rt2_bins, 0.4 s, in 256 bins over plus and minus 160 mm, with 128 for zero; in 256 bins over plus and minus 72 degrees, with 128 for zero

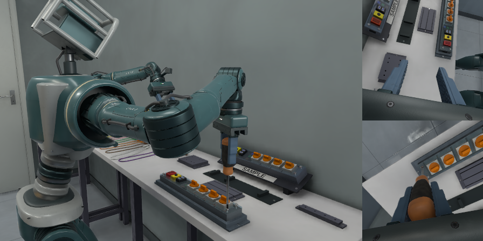R 321 -409 1048, 0 1 -100, 29 96 1, 29. L 457 105 1121, 0 -66 -75, -100 1 0, 50. Base. Camera -197 -939 1288, 56 81 -18, 82 -57 -1

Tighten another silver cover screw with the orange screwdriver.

0 128 128 127 128 128 130 255 128 128 128 128 128 128 138 128 128 128
